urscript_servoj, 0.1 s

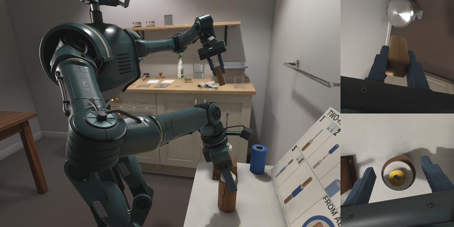R joints 53 56 -74 111 -132 72 60, 469 -246 906, 35 -1 -94, -4 -100 -1, 72. L joints 91 45 -74 112 -99 95 145, 473 163 1149, 32 -5 -95, -93 18 -32, 27. Torso joints 477. Base. Camera 365 -767 1291, -11 94 -34, 99 10 -4
servoj([0.9327, 0.9713, -1.2922, 1.9391, -2.2980, 1.2575, 1.0487]) # right
rq_move(87) # right
servoj([1.5944, 0.7869, -1.2880, 1.9621, -1.7203, 1.6636, 2.5222]) # left
rq_move(192) # left
set_torso([0.477])
set_base([0.000, 0.000, 0.0000])

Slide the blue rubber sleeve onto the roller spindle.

servoj([1.0303, 1.0030, -1.2562, 2.0110, -2.1933, 1.3600, 1.0396]) # right
rq_move(215) # left
